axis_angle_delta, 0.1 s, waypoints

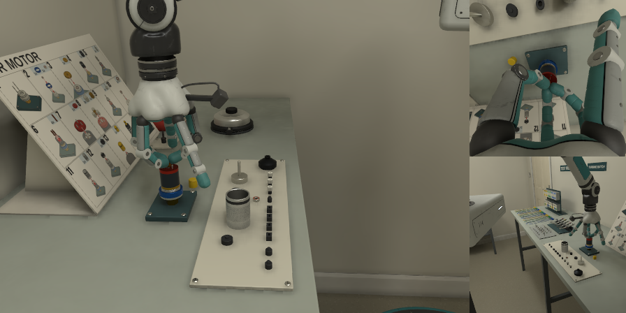R 548 379 936, 0 0 -100, 67 74 0, 3, tips 0 -9 133, 101 -33 139, 7 8 133, -7 7 133, -93 -30 143. Camera 161 889 1212, 42 -82 -39, -90 -44 -3

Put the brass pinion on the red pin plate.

position: -0.1 0.0 0.0; rotation: 0.23 0.68 0.70 0.3; gripper: 0.5; thumb: 0.0 -0.1 0.0; index: 0.1 0.0 -0.1; middle: 0.1 0.1 0.0; ring: -0.1 0.1 0.0; little: 0.0 0.0 0.0
